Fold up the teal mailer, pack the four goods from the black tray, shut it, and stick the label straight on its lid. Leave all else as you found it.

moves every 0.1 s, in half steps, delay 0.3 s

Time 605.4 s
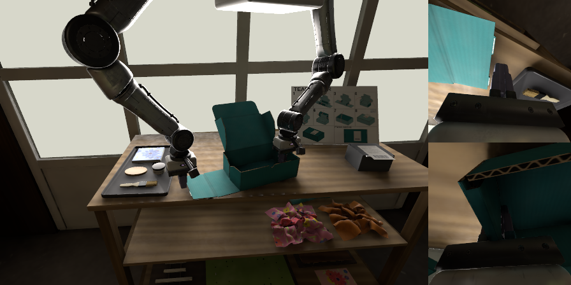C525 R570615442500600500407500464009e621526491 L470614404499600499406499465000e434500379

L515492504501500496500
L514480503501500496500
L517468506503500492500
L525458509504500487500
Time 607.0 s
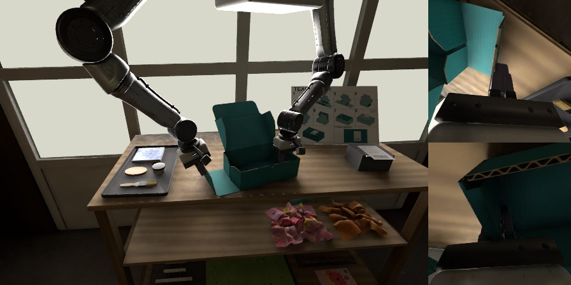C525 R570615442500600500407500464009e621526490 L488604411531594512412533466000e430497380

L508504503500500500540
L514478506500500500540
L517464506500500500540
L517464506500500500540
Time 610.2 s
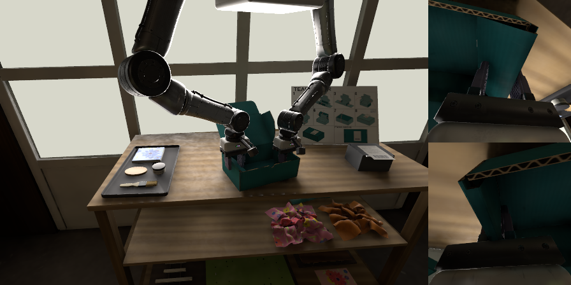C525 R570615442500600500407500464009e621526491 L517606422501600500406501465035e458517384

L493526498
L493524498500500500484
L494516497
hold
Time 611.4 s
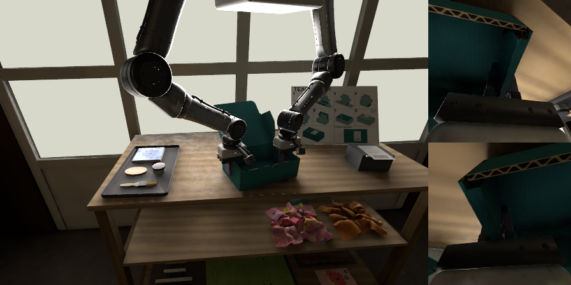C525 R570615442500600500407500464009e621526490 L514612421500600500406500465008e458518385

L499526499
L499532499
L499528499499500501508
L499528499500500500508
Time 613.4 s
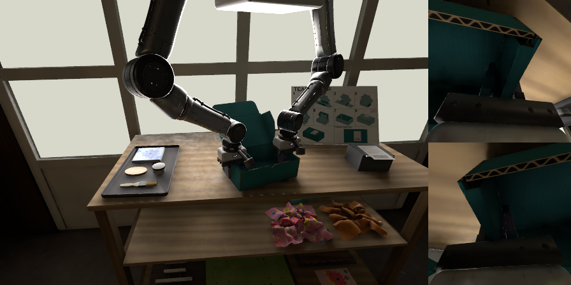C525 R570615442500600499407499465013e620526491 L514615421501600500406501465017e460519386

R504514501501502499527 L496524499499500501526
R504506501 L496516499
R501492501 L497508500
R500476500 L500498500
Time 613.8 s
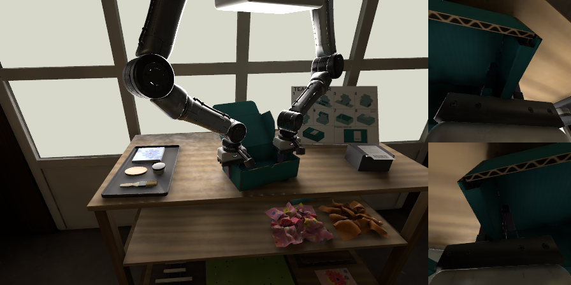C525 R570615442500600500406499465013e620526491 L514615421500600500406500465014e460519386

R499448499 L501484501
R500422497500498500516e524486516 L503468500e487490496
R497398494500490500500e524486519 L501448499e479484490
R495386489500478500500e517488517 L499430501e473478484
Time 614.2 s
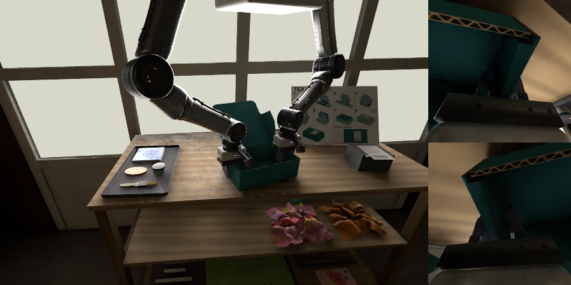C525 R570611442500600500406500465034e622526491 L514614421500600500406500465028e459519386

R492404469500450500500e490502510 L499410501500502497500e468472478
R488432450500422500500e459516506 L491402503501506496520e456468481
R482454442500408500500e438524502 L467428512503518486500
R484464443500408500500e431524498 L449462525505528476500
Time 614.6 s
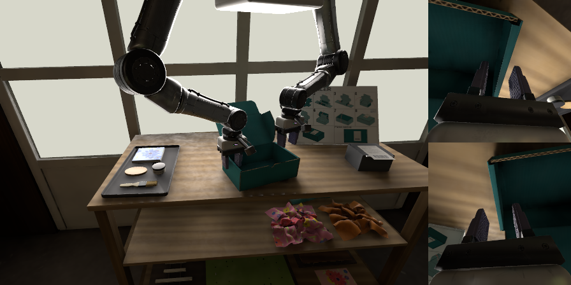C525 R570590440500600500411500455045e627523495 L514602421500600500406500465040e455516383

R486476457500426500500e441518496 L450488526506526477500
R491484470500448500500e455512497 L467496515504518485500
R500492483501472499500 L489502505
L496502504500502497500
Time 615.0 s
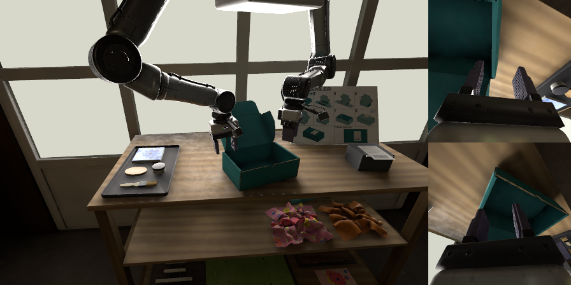C525 R567580429500600500454500411045e616527495 L507589424511599502403511478059e443509382

hold
hold
R500500500
hold
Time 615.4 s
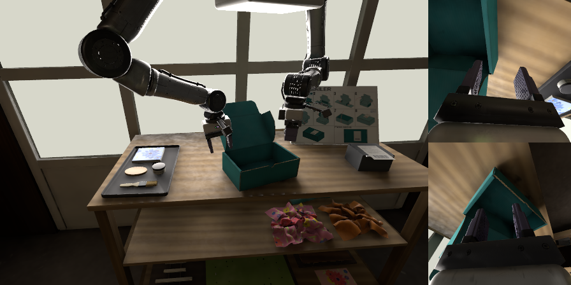C525 R567579426500600501471501404045e610529494 L505589426516599502403516483060e437505384

L501502499
L503502500
L503502500
hold
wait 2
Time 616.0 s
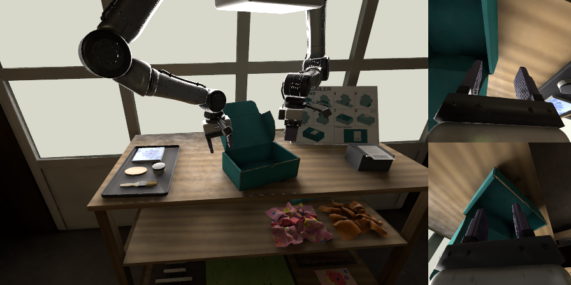C525 R567578426500600501470501405045e610529494 L505589426516599502403516483060e437505384

B503506500
B508517499
B515530499
B521541498
B525549498
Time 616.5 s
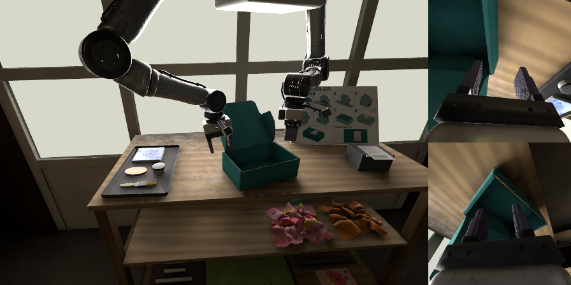C525 R566578426501600501470501405045e610529494 L504589425517599502403517483060e436506384

B528555498
B530559498
B530560497
B528557497
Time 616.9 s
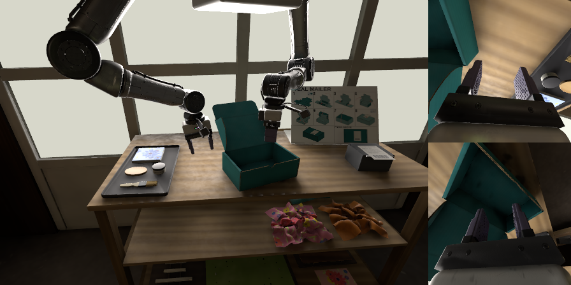C525 R546578424500600501470501405045e593529493 L484589424516599502403516484060e419506384

B526552498
B522544499
B517534499
B511522499
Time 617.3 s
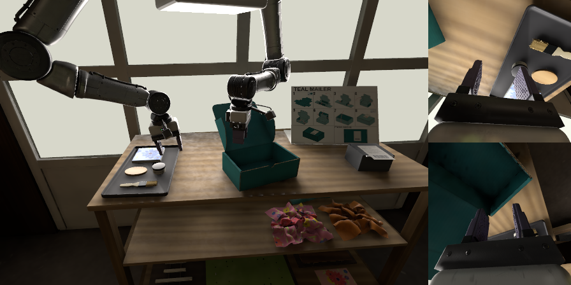C525 R518578422500600501469501405045e566529490 L457589422516599502403516485060e391506382

B505510499
hold
hold
hold
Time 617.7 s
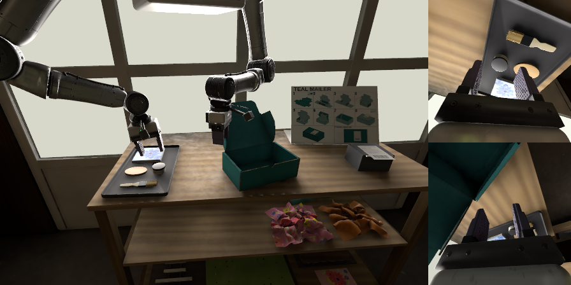C525 R504579421500600501469501405045e550529489 L442589422516599502403516485060e374506382

hold
hold
hold
R489502511500498500500 L494500508
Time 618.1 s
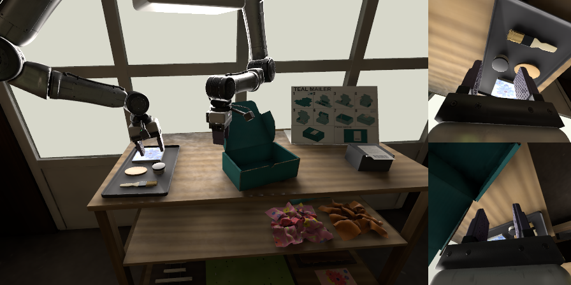C525 R505579421500600501469501405045e549529489 L443589422516599502403516485060e374506382

R471506525500494500500 L486500520
R441512549500490500500 L473500541500502497500
R418518568500486500500e444504549 L461500557500504497500
R401520582500482500500e430502560 L447500577501504496500
R394522592500480500500e424496563 L439500587501504496500
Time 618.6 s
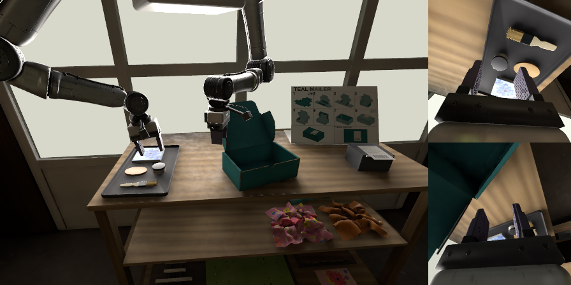C525 R502579423500600501470501405045e548529490 L442589423516599502403516485060e373506383

R393522590500480500500e424490560 L438500591501504496500
R393522593500480500500e424486557 L436500592500506494500
R393522590500480500500e426484553 L438500594500506494500
R393522590500480500500e424480548 L438500591501504496500
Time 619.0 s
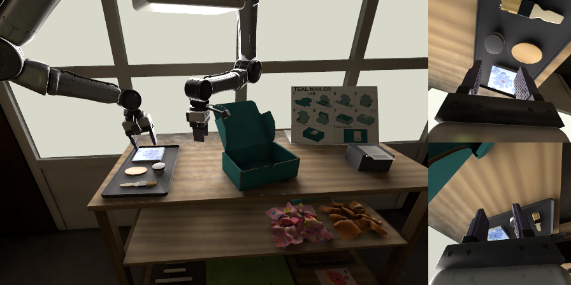C525 R483583438500600501482501402045e535529501 L431589438519598502403519488060e367505391

R398520585500480500500 L447500580500504497500
R410516576500482500500 L454500567500504497500
R433512557500488500500 L468500548
R458508538500492500500 L480500528
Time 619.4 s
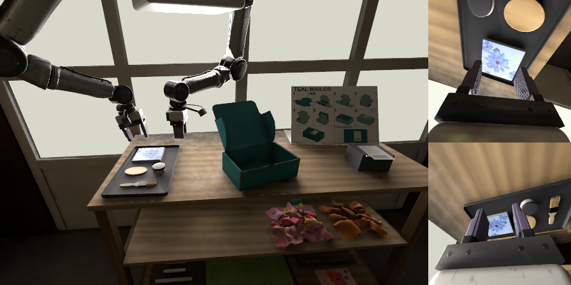C525 R461588457500600501496501400045e519526512 L418589456522597502403523491060e361503402

R481504515 L491500511
hold
L500500500501500499500
hold
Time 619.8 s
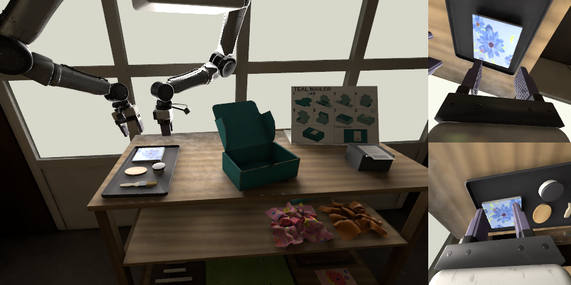C525 R446590469501600501506501400045e509522516 L411589467524597501403524493060e359502409

L500500500500500500500
L500500500
hold
hold
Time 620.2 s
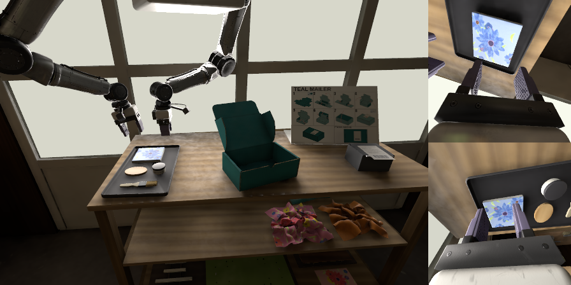C525 R445591470501600501507501400045e508522517 L411589467524597502403525493060e358502409

hold
R500502500
hold
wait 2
R499514499 L501514499
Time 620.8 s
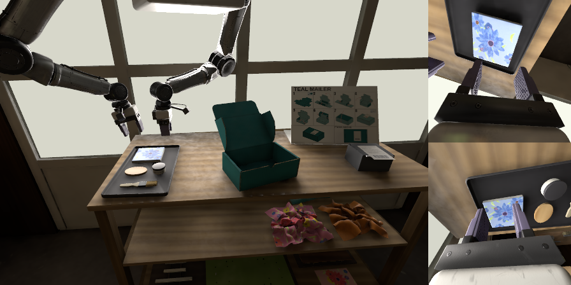C525 R445591470501600501507501400045e508522517 L411589467524597502403524493060e358502409

R497532500 L504532499
R496560499 L510560499
R493576501e481508471 L511578500
R494576500e479506470 L508576500
R494564500 L506564500
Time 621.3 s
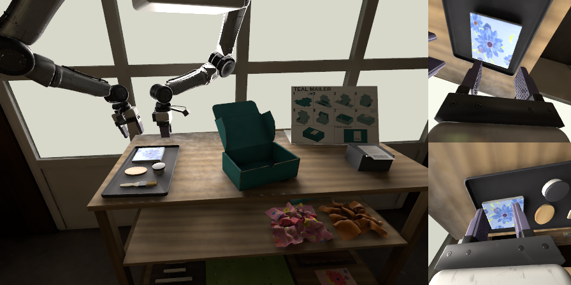C525 R445594470501600501507501400045e508523515 L411592467524597502403524493060e360504410

R497552500 L503552500
R499546501 L501546499
R501538501 L500538500
R497530500 L500530500
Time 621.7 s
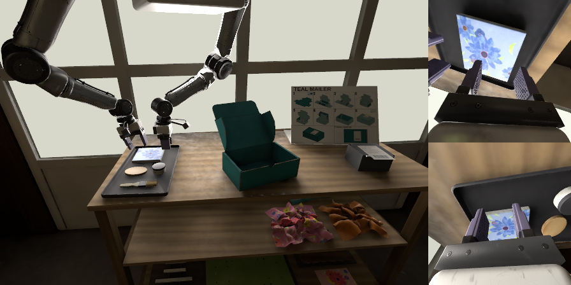C525 R444609470501600501507501400045e504524509 L412607467524597502403524493060e366510413

R494516500 L506518500
R489506500 L510506502
R487500498 L513500502
R489500497 L510498502e500502506
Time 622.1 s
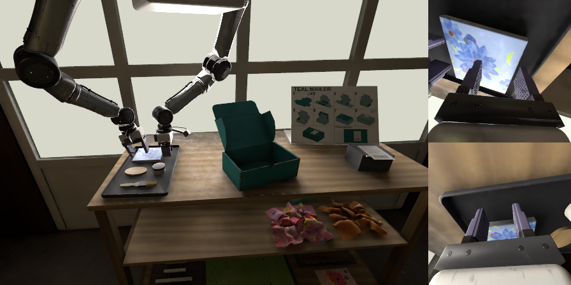C525 R444617470501600501507501400045e502525504 L413615467524597502403524493060e371514416

R490500498
L510498502
hold
hold
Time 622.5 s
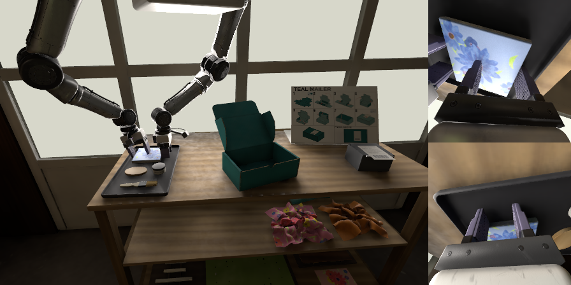C525 R442618470501600501507501400045e500525502 L414616467523597502403523493061e372515416

R494488500 L510488502
R494472500 L510472502
R493446498 L510446502
R492422497500498503500e512490544 L511424500
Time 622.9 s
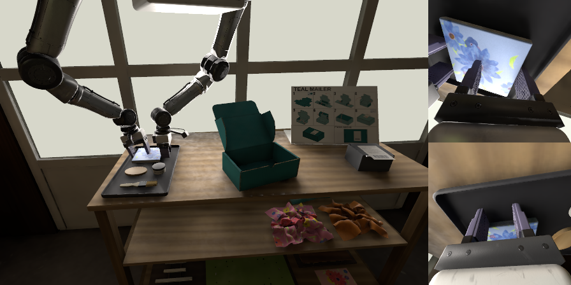C525 R442618470501600501507501400045e500525502 L414616467523597502403523493061e371514417

R499402490e516488548 L516404493500498497500
R509398480499496501500e518490541 L527400479501496496500
R530422454499492501500e524498519 L550422451501492496500
R549452433499486501500 L569452425501488496500
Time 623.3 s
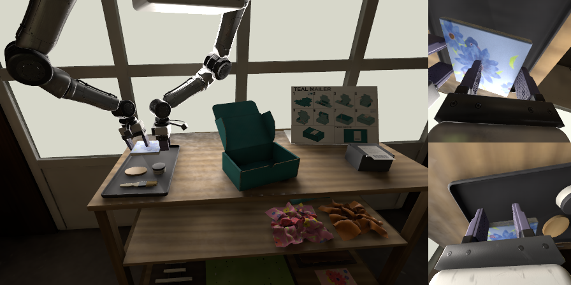C525 R442606469501600502507502400045e503524508 L414604467522597501403523493062e367511413

R563478419499484501500 L583476411500486494500
R566490416499484501500 L585490406500484494500
R566496416499484501500e525516468 L583496408501484496500e538510435
R565498415499484501500e520514466 L585498406501484496500e542508437
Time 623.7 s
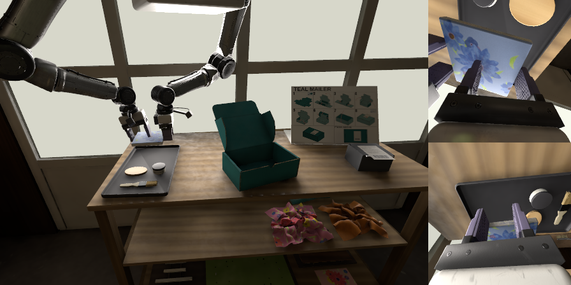C525 R451592460501600501513501401045e508524513 L423590456522597503403522487062e363506403

R565498415499484501500e519514462 L585498406501484496500e546508436
R565498415499484501500e520514458 L586498408500484497500
R565498415500484503500e520514455 L586496408500484497500
R563498416500484503500e519512451 L583496411501484496500
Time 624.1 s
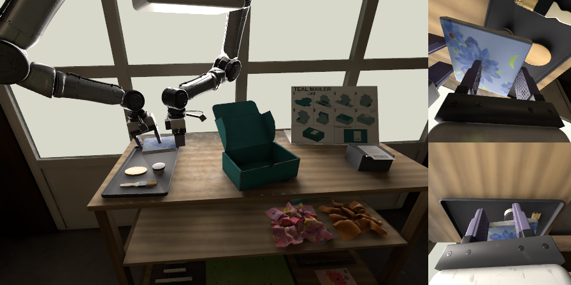C525 R465592444501600501524501403045e514527507 L438590437522597506406523476062e371507390

R556498420499486501500e516510454 L576496418501486496500
R548498431499488501500 L566496430501488496500
R532496452499490501500 L549496453501492496500
R519496468 L534498472503494497500
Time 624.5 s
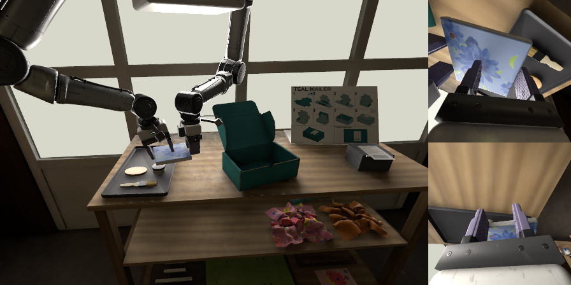C525 R480592428501600501534501406045e519530498 L454590418521597508409523466062e381508376

R504498485499496501500 L521498490
hold
hold
hold
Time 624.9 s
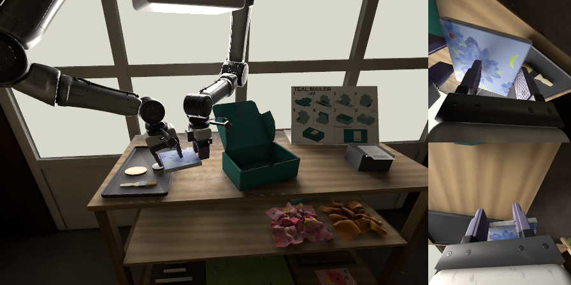C525 R487592419501600501539501408045e521531492 L462590408521597509410523462062e389506369

hold
B500499500
B499498499
R494498497 B498497497
B498496495
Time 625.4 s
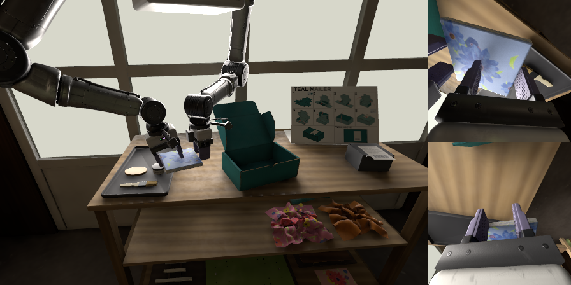C525 R487592419501600501540500408045e522531491 L462590408521597509410523462062e390506368

B498495494
B497494493
B496492492
B496491491
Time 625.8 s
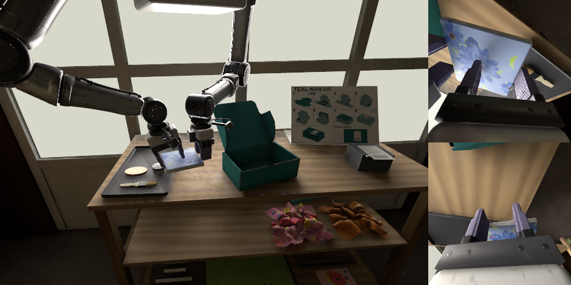C525 R489592419501600501539500408045e523531491 L463590408521597509410523463062e390506369

B496491490
B496491490
B495490490
B495490490
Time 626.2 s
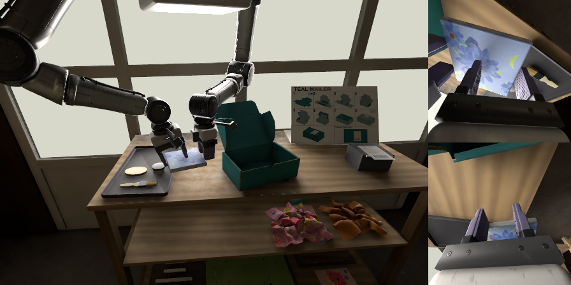C525 R492592419502600501536500407045e528531490 L466590409521597508409523465062e392506371

B496490490
B497491490
B497492491
B497493492
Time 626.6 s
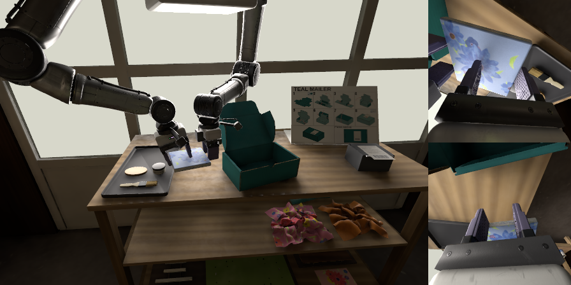C525 R496592419502600501534500406045e534531489 L470590409521597508408523467062e394506374

B497493493
B498494494
B498496496
B499498498
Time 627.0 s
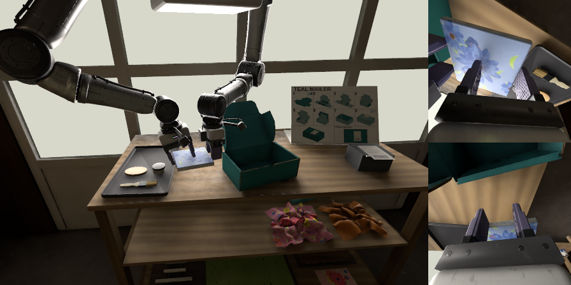C525 R499592420502600501531500405045e538531489 L472590410522597507407523470062e396506377

hold
B500499499
B499498497
B498496496
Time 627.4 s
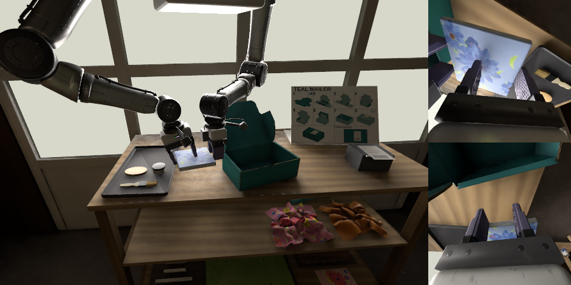C525 R500592419502600501530500405045e541531488 L474590410522597507407523471062e397506378

B498494495
B498493493
B497492492
B496492491
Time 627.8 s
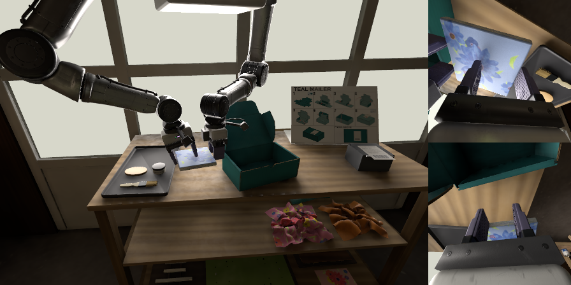C525 R501592420502600501530500404045e542531488 L474590411522597507407523471062e398506379

B497491491
B497490490
B497489489
B496490489
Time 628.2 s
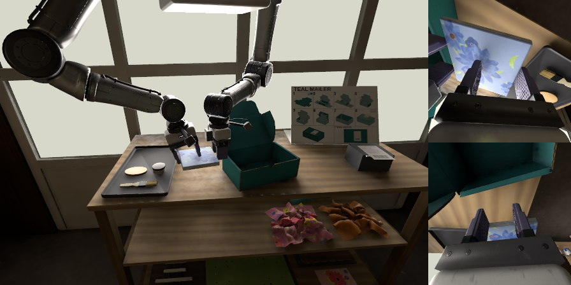C525 R504592420502600501527500404045e546531487 L477590411522597506406523473062e400506381

B496490490
B497491491
B498491491
B498492492
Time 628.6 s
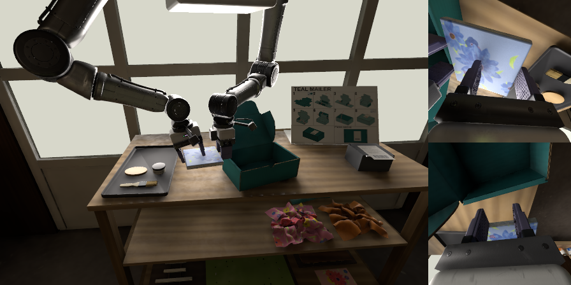C525 R508592420502600501524500403045e552531486 L481590413522597506406523476062e402506385

B498493494
B499495495
B499497496
hold
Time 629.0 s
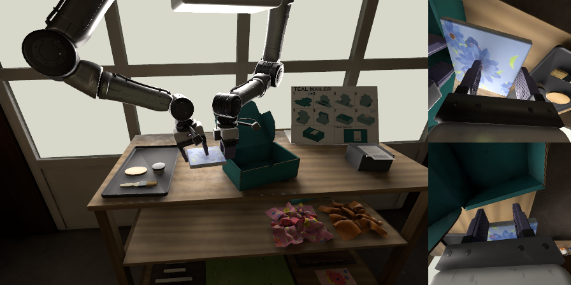C525 R511592420502600501522500402045e557531485 L484590414522597505405523479062e405506388

B500499499
B500498499
B499497498
B499496496
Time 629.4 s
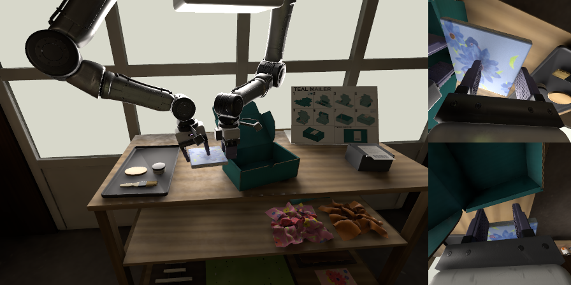C525 R512592420502600501521500402045e559531484 L485590414522597505405523479062e406506389

B498494494
B498493493
B498492492
B498491491
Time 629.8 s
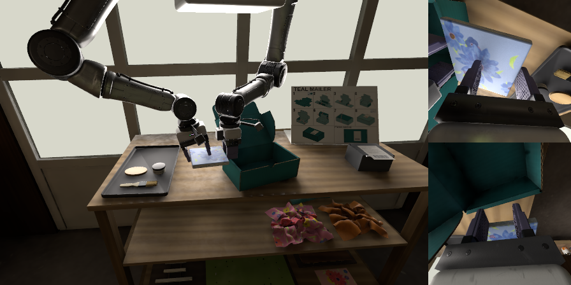C525 R513592420502600501520500402045e560531484 L485590414522597505405523480062e406506390

B497490490
B497489490
B498489489
B498490489
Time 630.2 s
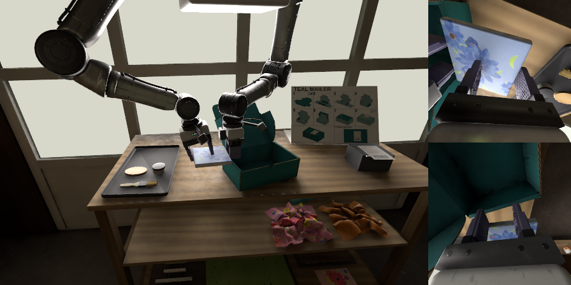C525 R516592421502600501518500402045e564531483 L488590415522597504404523483062e408506392

B498490490
B498490491
B498491491
B498492492
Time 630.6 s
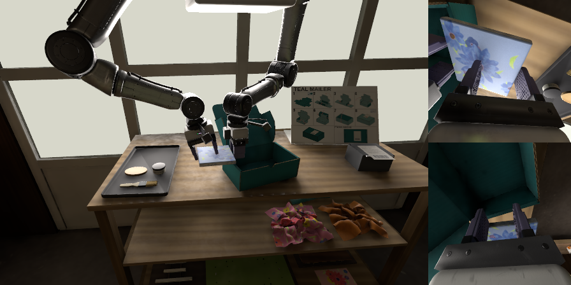C525 R519592421502600501515500401045e570531482 L492590416522597504404523486062e411506396

B499493493
B499494494
B499496496
B500497497
